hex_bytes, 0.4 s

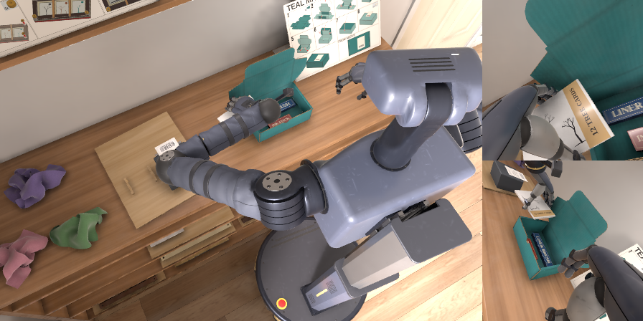R 347 979 730, -17 98 5, -93 -18 32, 55, tips 15 11 124, 23 81 125, 6 81 126, -10 40 67, -21 39 59. L 12 1052 686, 1 100 7, 65 4 -76, 96, tips 18 -1 126, 21 -118 117, 4 -117 120, -13 -117 116, -29 -112 96. Base. Camera 1171, -1 90 44, 100 1 0

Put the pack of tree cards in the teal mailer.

8008008008008008006DD800800800800800800800800800800800800800800800C1689185383180D99E191800800800800800800800800800800800800800800800800800800
